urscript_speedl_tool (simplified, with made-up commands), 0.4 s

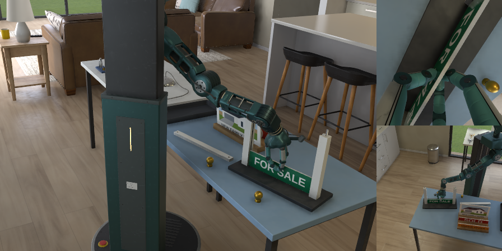R 381 816 1421, 13 98 -14, -72 0 -69, 0, tips 0 -13 151, 5 3 152, -5 3 152. Base. Camera 890, 1 41 91, 100 -3 0

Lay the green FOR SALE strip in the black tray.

speedl(in_tool([0.012, -0.001, -0.058, 0.00, 0.00, 0.00]), a=5)
rq_move(183)
set_thumb([0.000, 0.000, 0.000])
set_index([0.000, 0.000, 0.000])
set_middle([0.000, 0.000, 0.000])
set_base([0.000, 0.000, 0.000])
